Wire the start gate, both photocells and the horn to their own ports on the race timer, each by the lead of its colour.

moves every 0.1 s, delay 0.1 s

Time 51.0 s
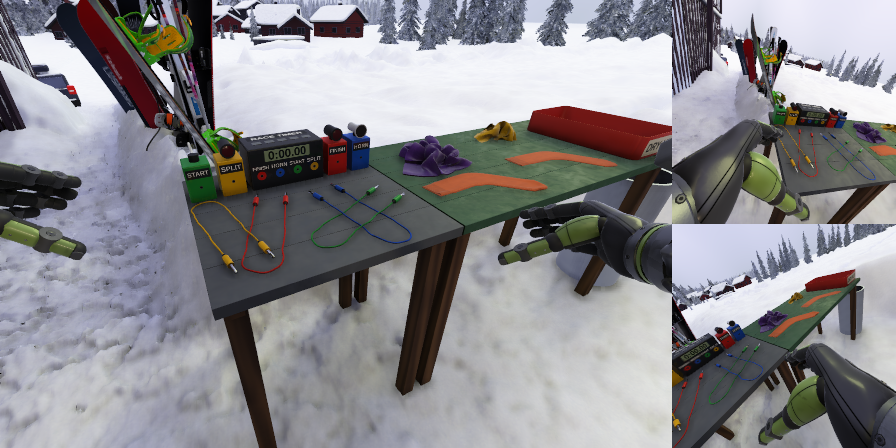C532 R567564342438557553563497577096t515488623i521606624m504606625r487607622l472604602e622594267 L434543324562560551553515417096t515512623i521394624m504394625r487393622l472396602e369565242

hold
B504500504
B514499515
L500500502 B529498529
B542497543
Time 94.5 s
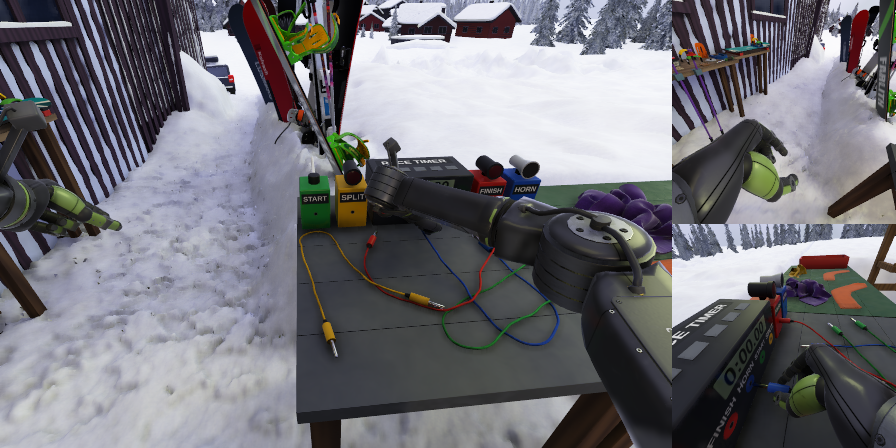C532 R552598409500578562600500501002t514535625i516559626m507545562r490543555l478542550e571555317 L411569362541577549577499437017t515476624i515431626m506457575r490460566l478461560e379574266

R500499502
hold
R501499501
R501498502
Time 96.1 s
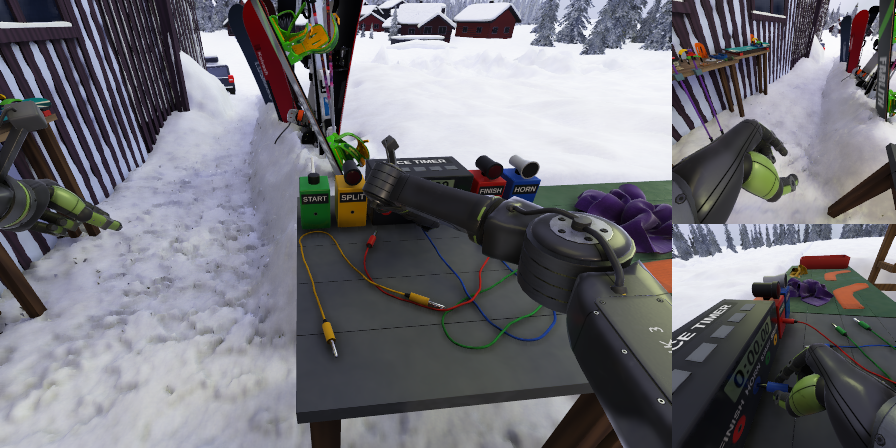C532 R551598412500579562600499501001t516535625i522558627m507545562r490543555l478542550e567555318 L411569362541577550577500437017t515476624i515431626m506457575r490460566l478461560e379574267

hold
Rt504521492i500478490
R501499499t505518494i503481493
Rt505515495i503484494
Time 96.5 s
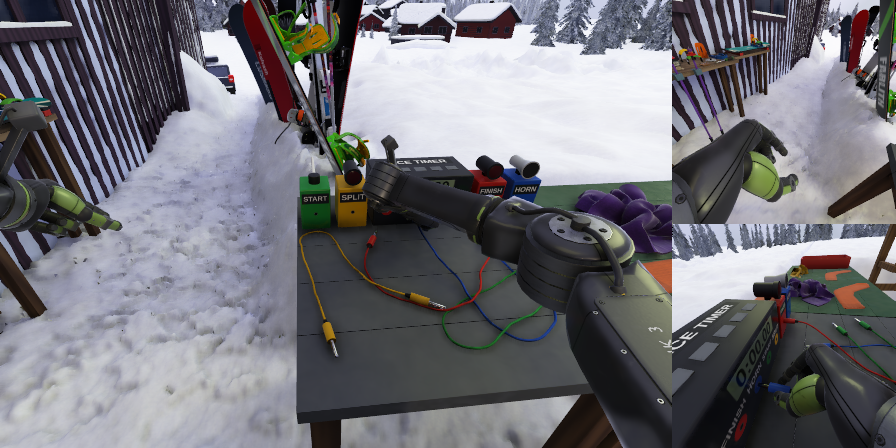C532 R551598413500578562600499501001t514535625i516558626m507545562r490543555l478542550e567555318 L411569362541577549577499437017t515476624i515431626m506457575r490460566l478461560e379574267

R500499500
R499499501
hold
R499499501t505518494i503481493
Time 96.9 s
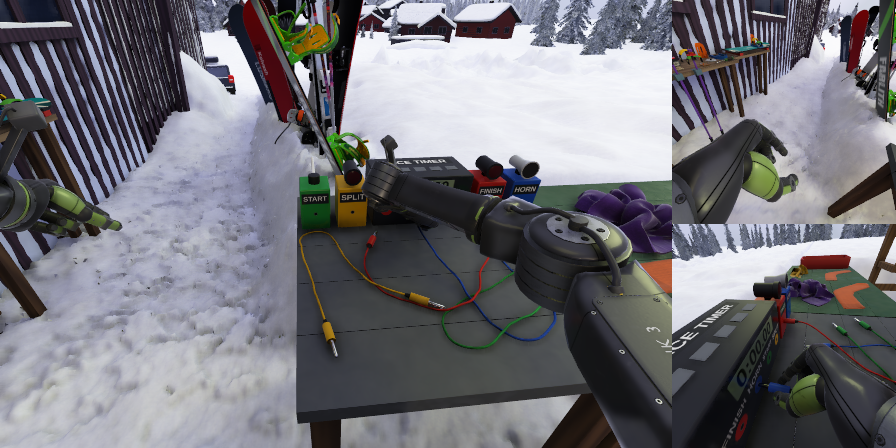C532 R551598413500578562600499501001t514535625i516559626m507545562r490543555l478542550e566555318 L411569362541577550577500437017t515476624i515431626m506457575r490460566l478461560e379574267

Rt505521492i503478491
Rt506523491i504476490
R499499502t506525490i505473488
R499499503t507527489i506471487
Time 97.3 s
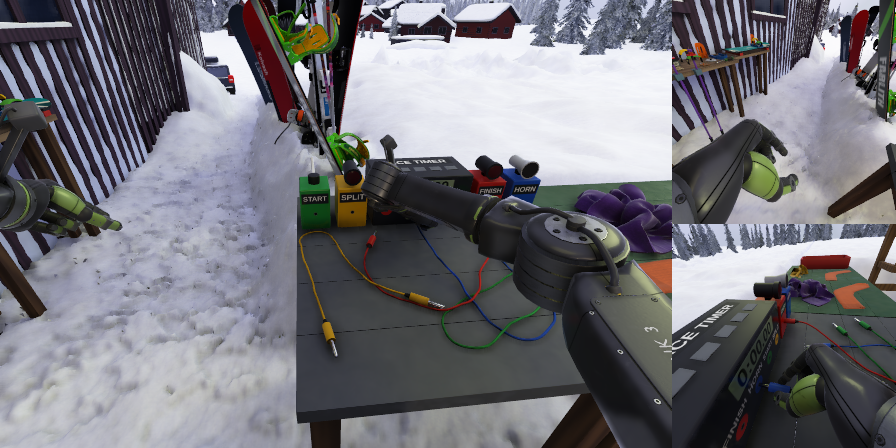C532 R551598413500579562600499501001t514536624i516558626m507545562r490543555l478542550e566555318 L411569362541577550577500437017t515476624i515431626m506457575r490460566l478461560e379574267

R499499504
R499500505t507527489
R499500505
R499500504
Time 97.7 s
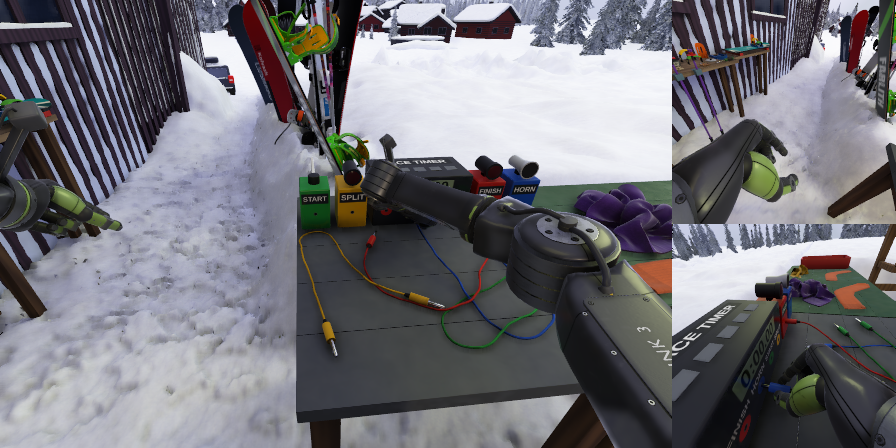C532 R551598415500579562600499501001t514536624i516558626m507545562r490543555l478542550e564556319 L411569363541577550577500437017t515476624i515431626m506457575r490460566l478461560e379574267

R499500503500499501500
hold
hold
R498500502
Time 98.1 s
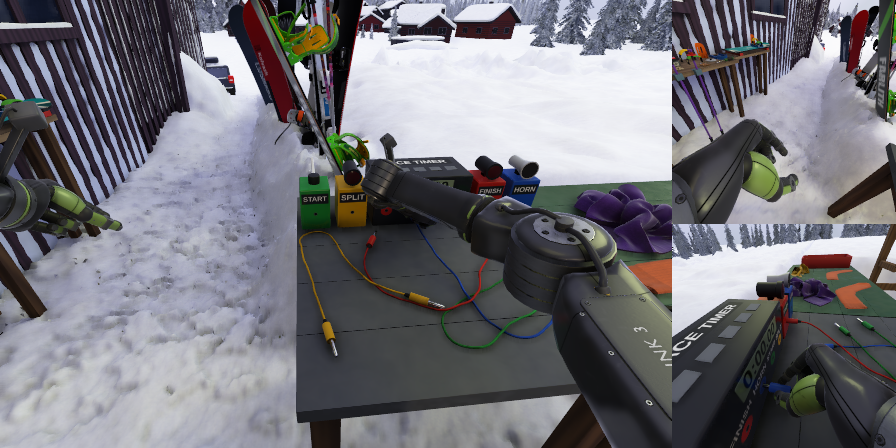C532 R551598415499579562600500501000t513536624i516559626m507545562r490543555l478542550e563556319 L411569363541576550577500437017t515476624i515431626m506457575r490460566l478461560e379574267

hold
Rt507523491i505475489
R499500501t503510497i502489497
Rt500499500i500501500
R499500500t500497500i500502500
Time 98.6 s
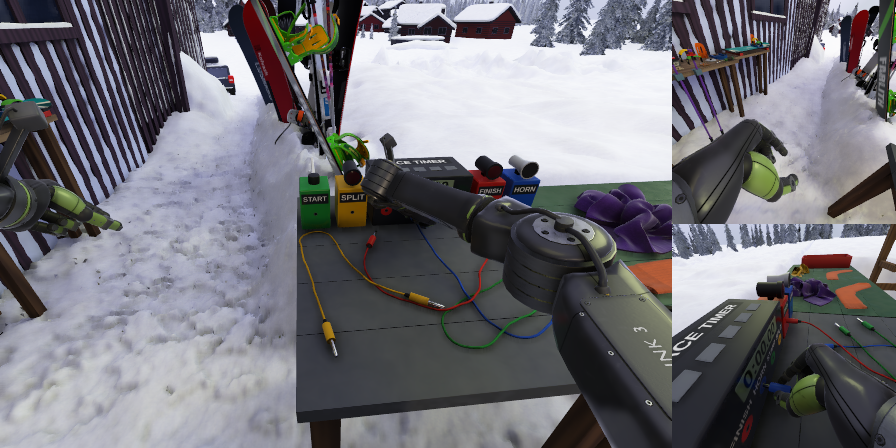C532 R550598415499579562600500501001t513536624i515560627m507545562r490543555l478542550e563556319 L411569363541577550577500437017t515476624i515431626m506457575r490460566l478461560e379574267

Rt500495500i499504499
Rt501491500i499506499m500499504r500498504l500499503
R500499496t501495500i499504498
R502499487t502498500i500502499m500499508r500498507l501498506
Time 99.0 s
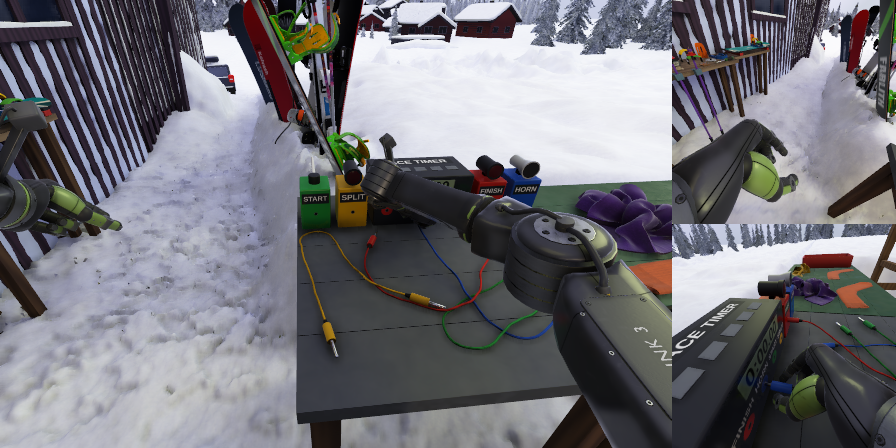C532 R550598415499579562600500502010t513529624i515566626m507544564r490542557l478541552e563556318 L411569362541577549577499437017t515476624i515431626m506457575r490460566l478461560e379574266

R505500479t501505500i501494500m500500509r500499508l501498507
R505500483t501506500i501496500r500499506
R503500493i500495500
Rt500505500i500494500
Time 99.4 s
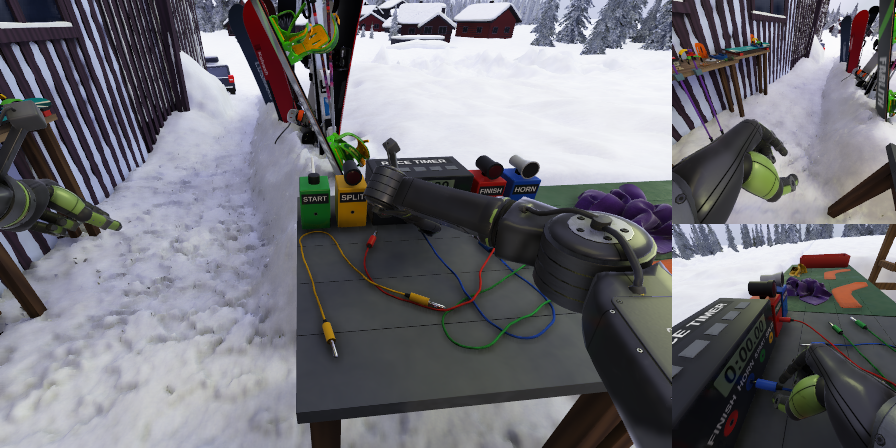C532 R551598409499578562600500502005t515533624i516563625m507544574r490540566l479539559e571555317 L411569362541577550577500437017t515476624i515431626m506457575r490460566l478461560e379574267

Rt500504500i500495500
Rt500504500i501494500
Rt500504500i501494500
R501499500t500504500i500499500
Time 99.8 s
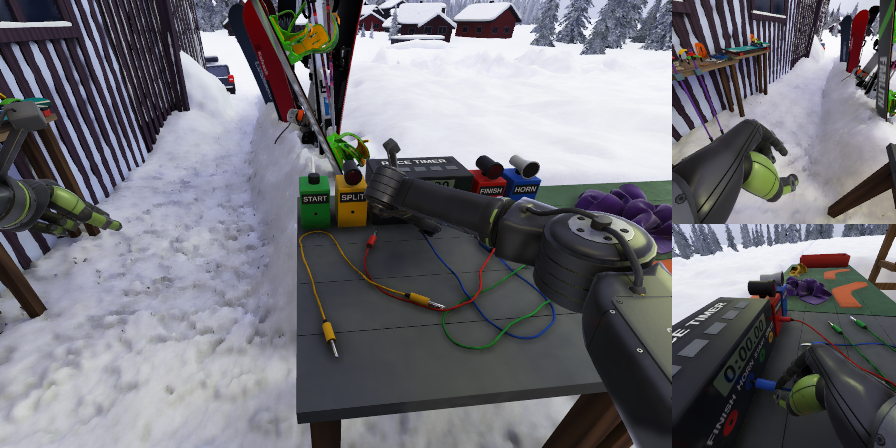C532 R551598409499579562600500501000t515537625i516558626m507544574r490540566l479539560e571555317 L411569362541577549577499437017t515476624i515431626m506457575r490460566l478461560e379574266

R500499502t500503499i501495498
R500499504t501510496i502488495m500500498r500500498l500500498
R500499505t503517493i504480492m500500497r500500497l501500497
R499499507t504519492i504479491m500500497
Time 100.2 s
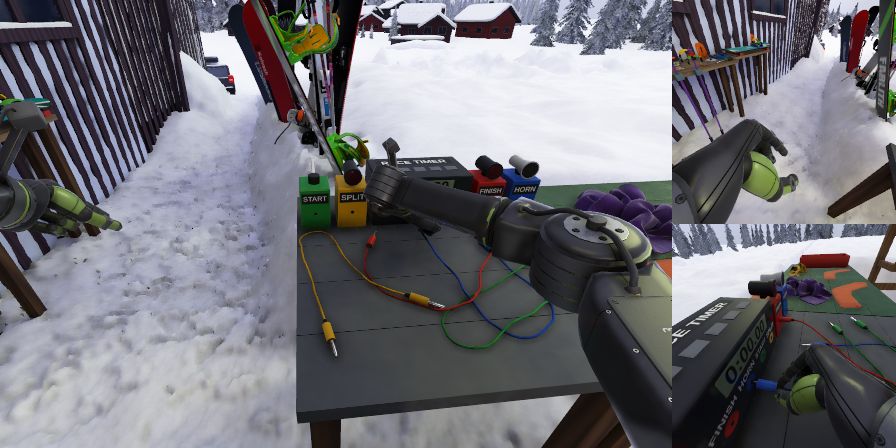C532 R551598410499579561600500501000t514539624i516557626m507544573r490540565l478539559e570555318 L411569362541577550577500437017t515476624i515431626m506457575r490460566l478461560e379574267

R499499508t503519493i503479491m500500497r500500497l501501497
R498499510t502513495i500484494m500500497r500500497
R498500511t504512496m500500497l500500498
R498500513t504509497i502488496m500500497r500501497l500500498
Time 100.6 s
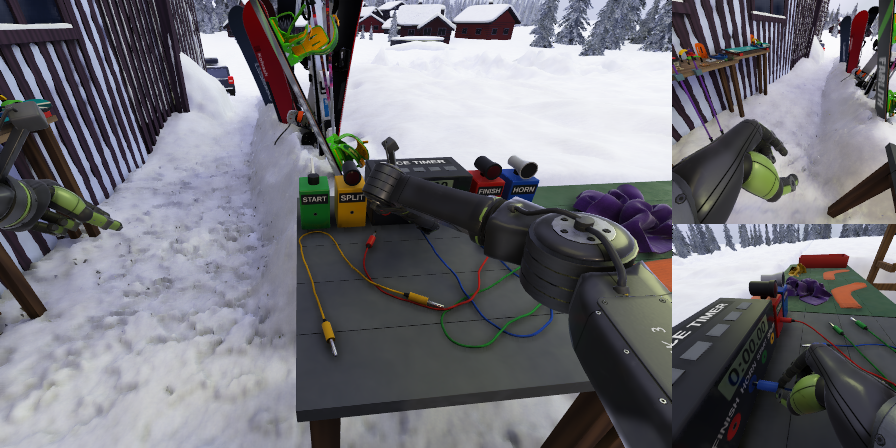C532 R551598412500579561600500500000t512540624i516557626m507544569r490540561l479540555e567555319 L411568363541576550577500437017t515476624i515431626m506457575r490460566l478461560e379575268

R498501511t503506498i502491497r500501499l500501499
R498500508
R499500506501499500500m500500501r500501501l500500501
R499500502
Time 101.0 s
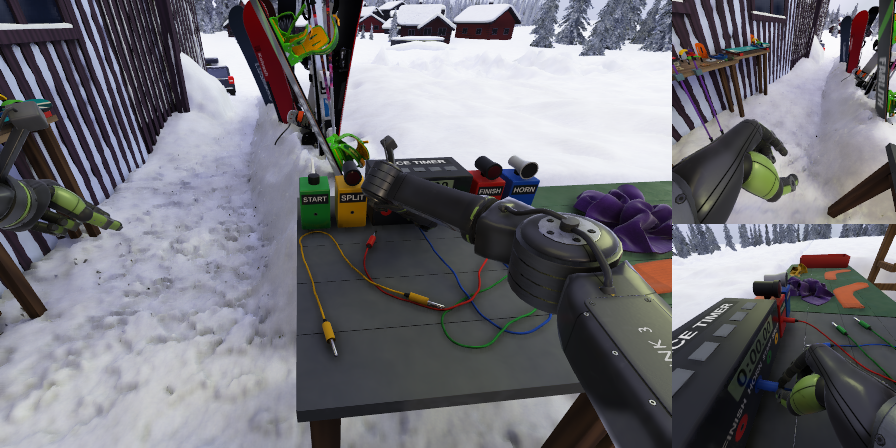C532 R551598414500579561600500500000t512539624i516557626m507544567r490541560l479541554e564556319 L411568363541576550577500437017t515476624i515431626m506457575r490460566l478461560e379575268

R500500497
R501500496m500500501r500500501l500500501
Rt502507498i501490497
Rt501508497i501489496
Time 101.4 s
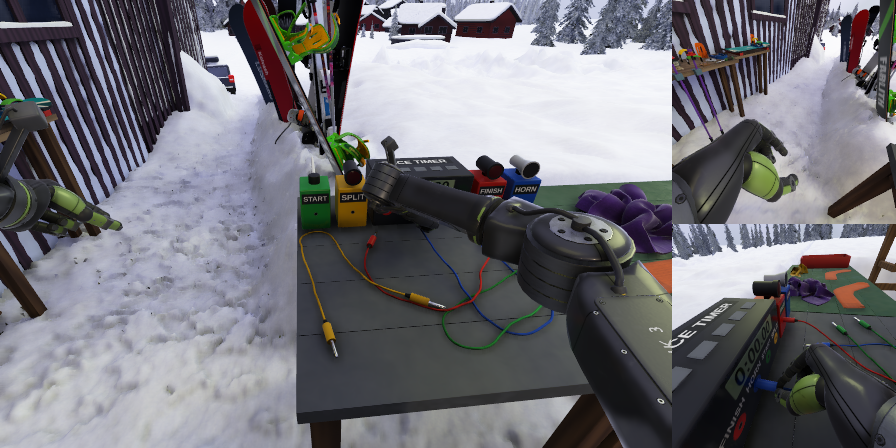C532 R551598412500579562600500501000t514539624i517557626m507544568r490541561l478540555e567555318 L411569362541577549577499437017t515476624i515431626m506457575r490460566l478461560e379574267

Rt502509497i502488496m500500499r500500499l501500499
Rt502511496i502487495
Rt502512496i502486495m500500498r500500498
R500499498i502485495l500501499
Rt502508497i502490496m499500500r499500500l500501500
Rt501496500i500502499m500500502r500500502l500500502
Rt500487501i499512500m500501504r500500504l500500503
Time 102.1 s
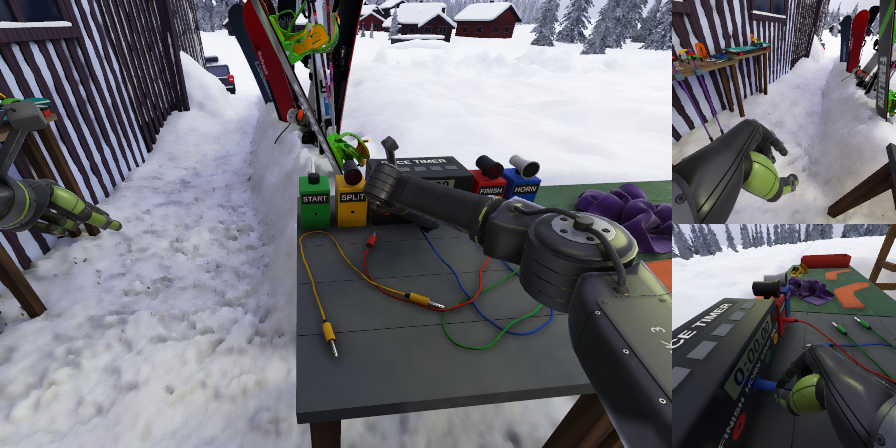C532 R551598412499579562600500501000t515539624i516556626m507544567r490541560l479541554e567555318 L411569362541577549577499437017t515476624i515431626m506457575r490460566l478461560e379574266

Rt500485501i499514500m500502504r500500504l500498505
R501496498i499512500m500500502
R502493497i499505500m500500502r500500502
R504489493500502500500
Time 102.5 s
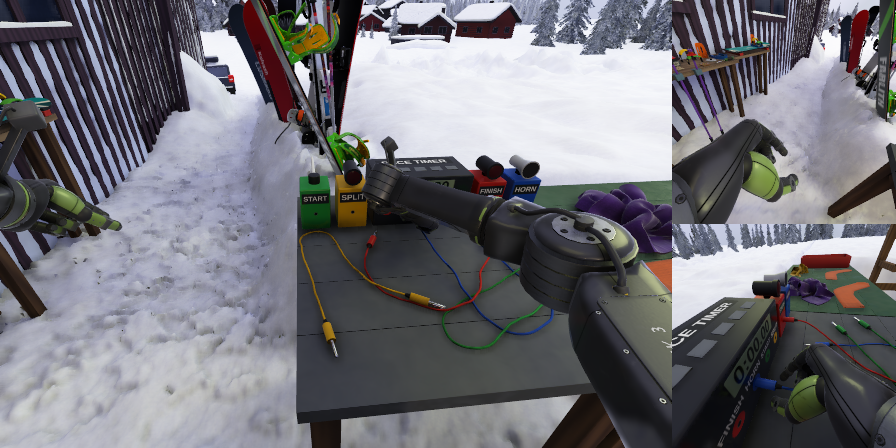C532 R551598412499579562600500501017t515525625i515569625m506545571r490541564l478539559e568555318 L411569362541577550577499437017t515476624i515431626m506457575r490460566l478461560e379574266

R507485489500505500500r500499501
R514483485500510500500i500499500m500499501r500499501
R521484482500514500500
R529488480501517500500m500499501
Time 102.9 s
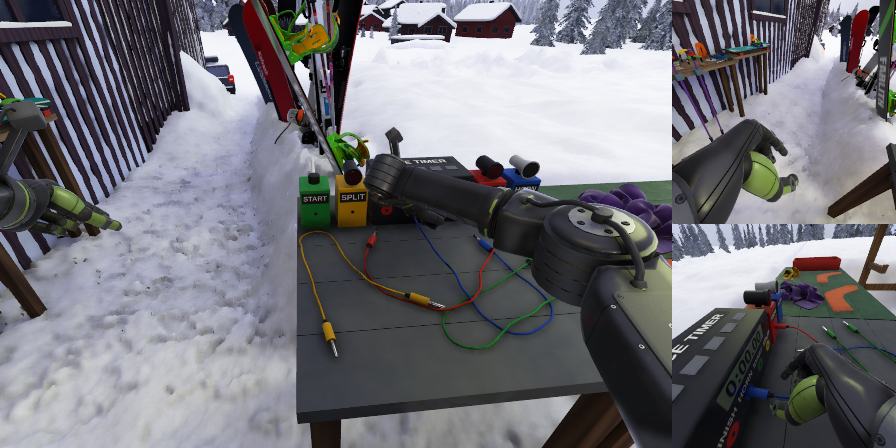C532 R554592408504579562600500493019t515523625i515571626m507545572r490540565l478539559e570552317 L411569362541577550577499437017t515476624i515431626m506457575r490460566l478461560e379574266

R534491478501518500500m500500501
R540495478500518500500
R543498478500518500500
R545502478500518500500
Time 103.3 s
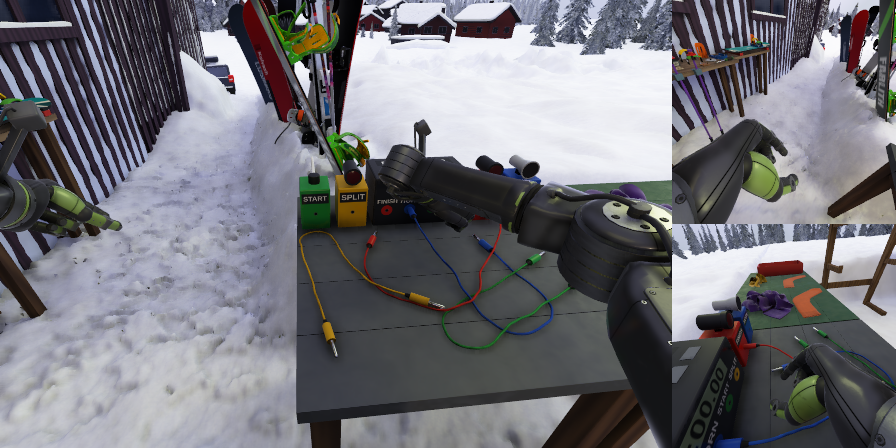C532 R568589398520578560595500468019t515523625i515570626m507544573r490540566l478539559e577550316 L411569362541577549577499437017t515476624i515431626m506457575r490460566l478461560e379574267

R546504479500518500500e519500494
R545508481500518499500e516499493
R544509483500518499500
R541511485500518500500
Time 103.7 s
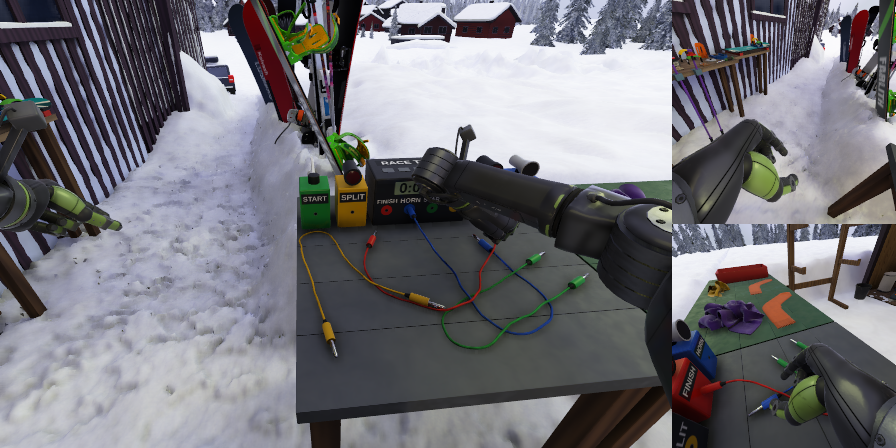C532 R588591389536577553583500444019t515523625i515570626m507544574r490540566l478539559e586550313 L411569362541577550577500437017t515476624i515431626m506457575r490460566l478461560e379574267

R537514487500518500500
R529515491500516500500
R522513495500514500500
R515512498500510500500
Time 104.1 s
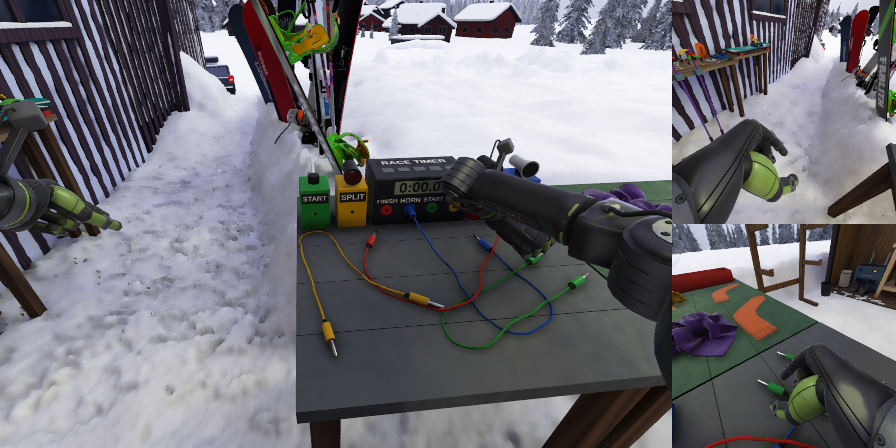C532 R604596384548577542566500424019t515523625i515570626m507544574r490540566l478539559e588553312 L411569362541577549577500437017t515476624i515431626m506457575r490460566l478461560e379574267

R510512499501505500500
R506508499501502500500
hold
hold
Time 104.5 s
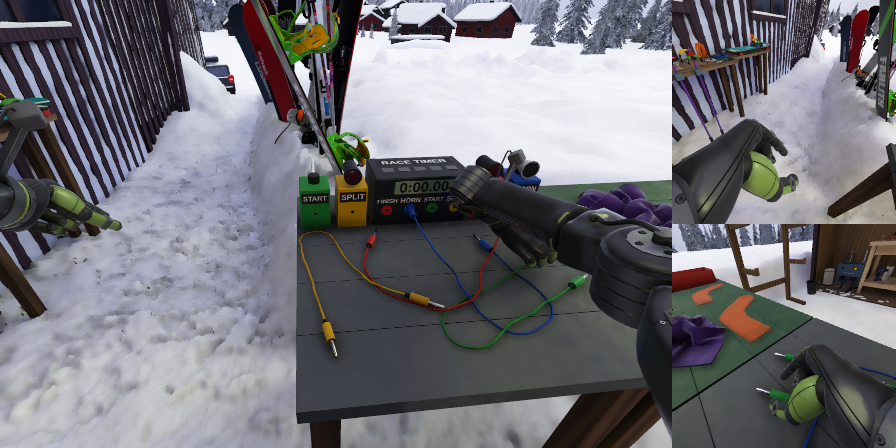C532 R610601383552577537558501418019t515523625i515570626m507544574r490540566l478539559e585557313 L411569362541577549577500437017t515476624i515431626m506457575r490460566l478461560e379574267

hold
R500499500
hold
R497498500
R493496500499501500500
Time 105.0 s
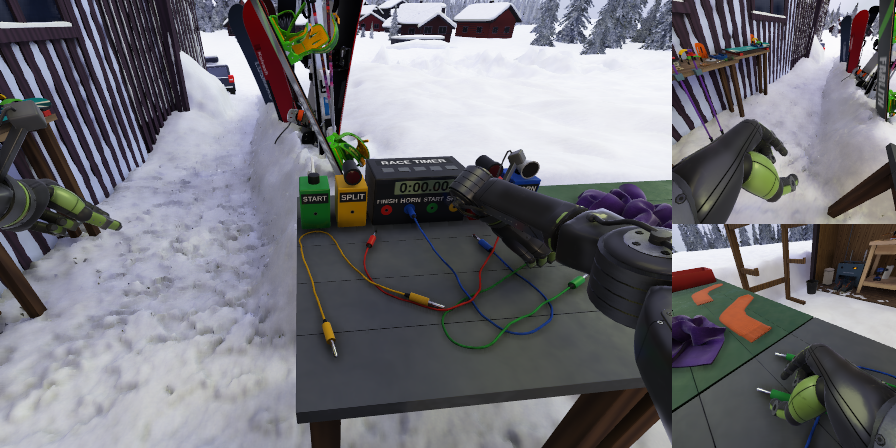C532 R610601383552577537558501418019t515523625i515570626m507544574r490540566l478539559e585557313 L411569362541577549577500437017t515476624i515431626m506457575r490460566l478461560e379574267

R492497500499502499500
R494499500
hold
R500500499
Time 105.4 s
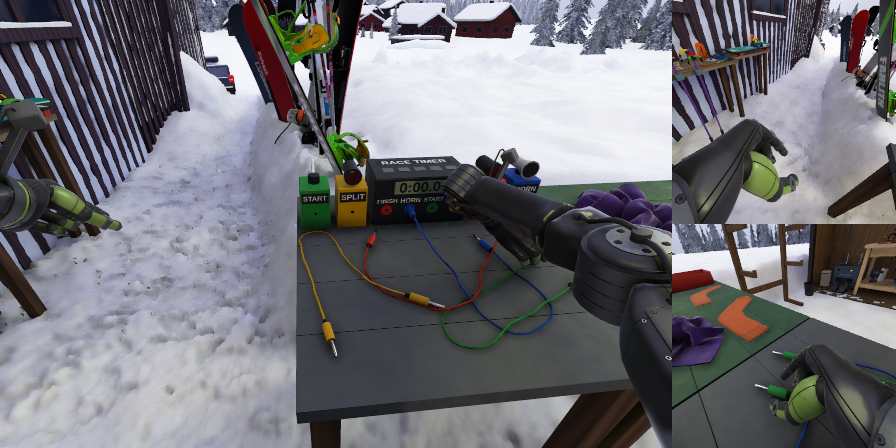C532 R607601384554577536556499417019t515523625i515570626m507544574r490540566l478539559e581557315 L411569362541577549577500437017t515476624i515431626m506457575r490460566l478461560e379574267

hold
R500499499
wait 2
R501500499t500503499i500497499
R502502499t501509498i501492498m500500499r500500499l501501499
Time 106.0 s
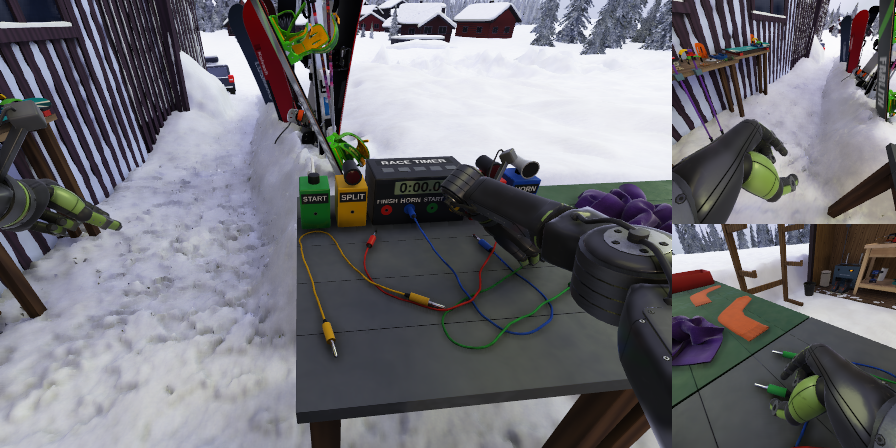C532 R606601384554576536556499417019t515523625i515570626m507544574r490540566l478539559e581557315 L411569362541577549577500437017t515476624i515431626m506457575r490460566l478461560e379574267

R503503499t500503500i500498500m500500501r500500501l501500500
R504504499501500501500t501508499i501493499m500500499r500500499l500500499
R504504498t499498501i499501501m499500501r500500501l500500501
R503504498t500504499i500496499r500500499l500501500
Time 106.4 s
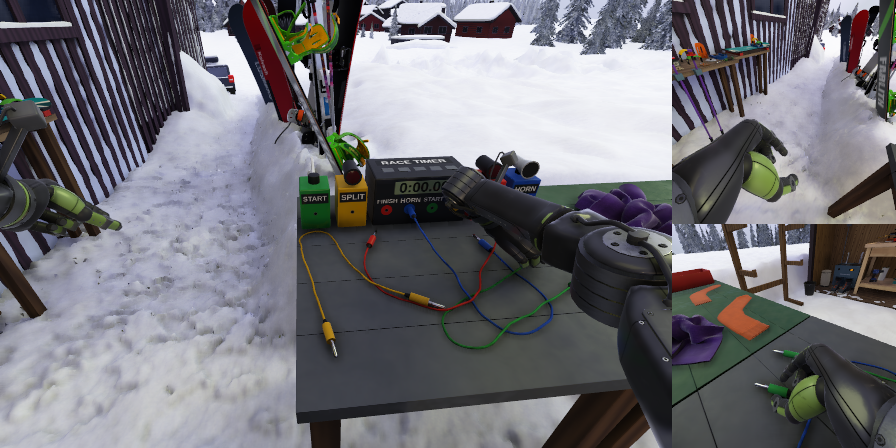C532 R607603384553577536556500417010t516529624i515565625m507544574r490540566l479539559e582558315 L411569362541577549577500437017t515476624i515431626m506457575r490460566l478461560e379574267

R502504499t499497501i499503501r500500501l500500501
R502504499
R502504499
R502504499i500501500
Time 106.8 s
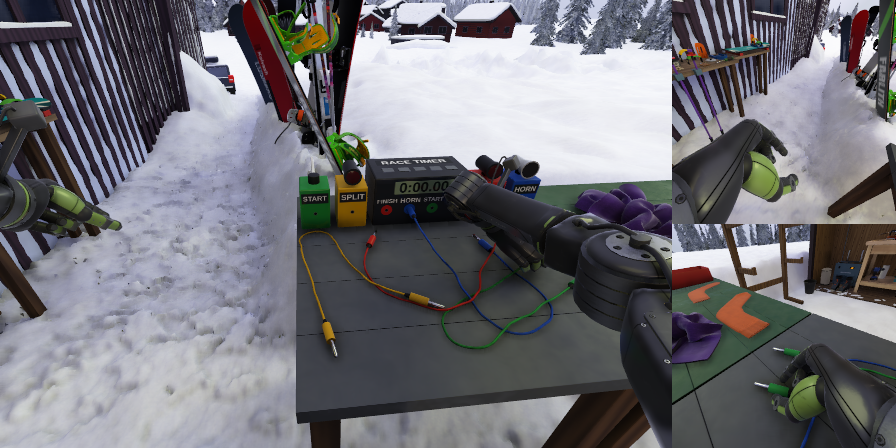C532 R608605384553577536556500417010t515529624i515565625m506544574r490540566l478539560e582559314 L411569362541577549577500437017t515476624i515431626m506457575r490460566l478461560e379574267

R501505499t500499500
R501505499
R501505499
R501505499
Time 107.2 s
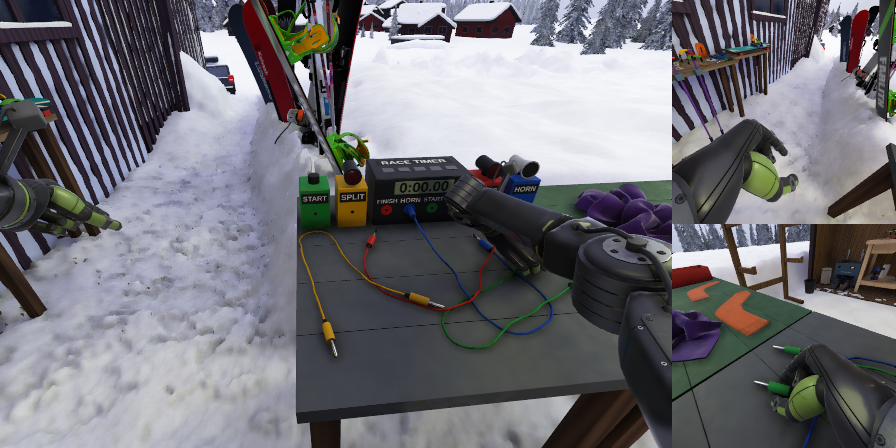C532 R609607384553577536556500417012t515528625i515566625m506544574r490540566l478539560e582560315 L411569362541577550577500437017t515476624i515431626m506457575r490460566l478461560e379574267

hold
hold
Rt499506500i499497501
Ri499497500
Ri500495500
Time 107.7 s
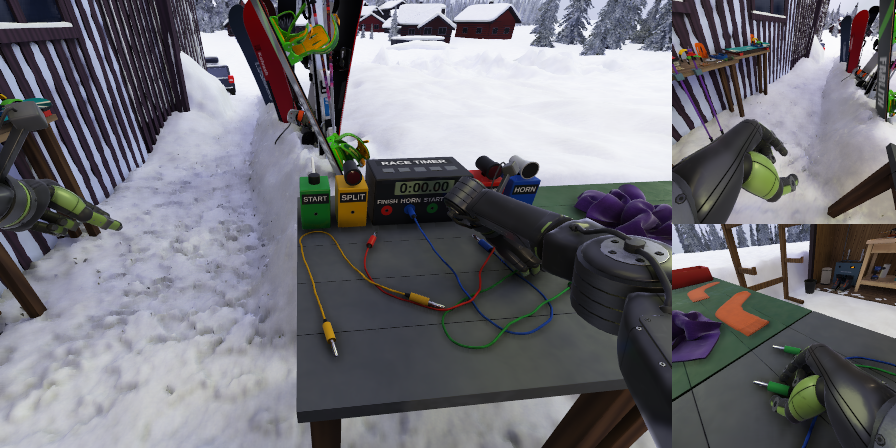C532 R609607384553576537556500417012t516528625i516565625m506544574r490540566l478539560e582561315 L411569363541576550577499437017t515476624i515431626m506457575r490460566l478461560e380574267

Rt499506500i500493500
Ri500494500
Rt499506499i500492499
Rt499503499i500494499
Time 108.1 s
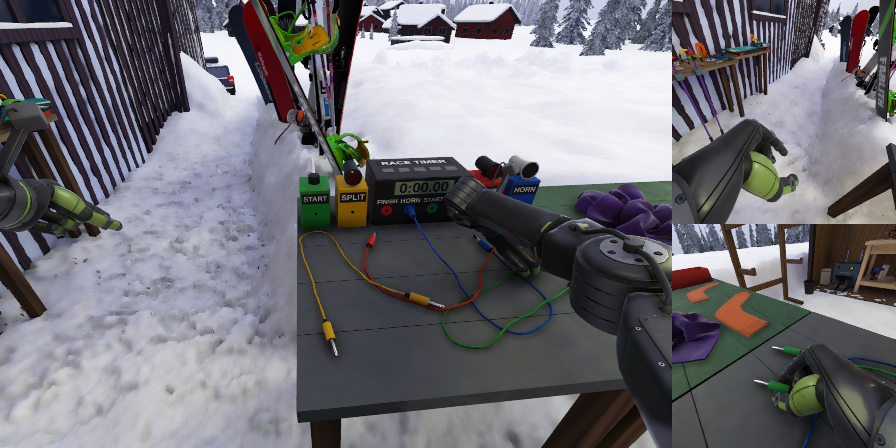C532 R609607384554576536556500417004t516534625i516562627m506544574r490540566l478539560e582561315 L411569363541576550577499437017t515476624i515431626m506457575r490460566l478461560e380574267

Rt500513495i502484494m500500498r500500498l501500498
Rt502523491i504474489m501500497r500500497l501500497
Rt503529487i505469485
R501503500m500500497r500500497l501500497
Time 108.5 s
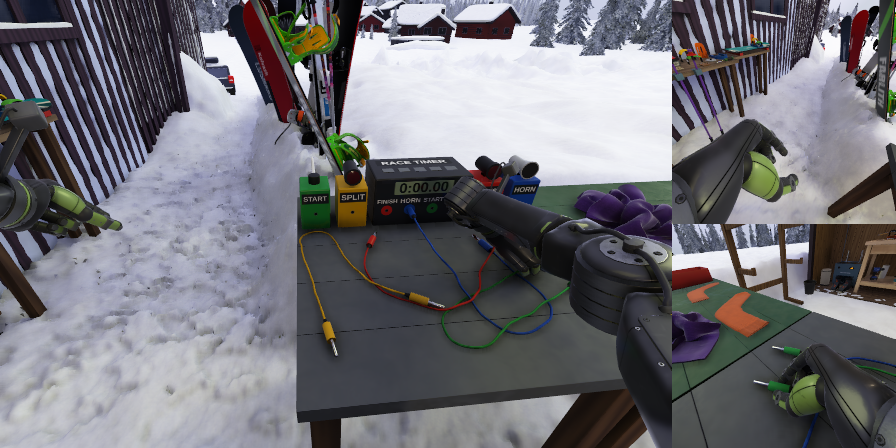C532 R609607384554576536556500417001t516536624i517560626m506544573r490540565l479539558e582561315 L411569363541576550577499437017t515476624i515431626m506457575r490460566l478461560e380574267

R502499500t502526488m500500497r500500497
R501494500500499501500m500500497r500500497l501500498
R498489500500496500500t503527488m500500497r500500497l500500498
R494485500500492500500t503523491i503474489m500500497l500500498
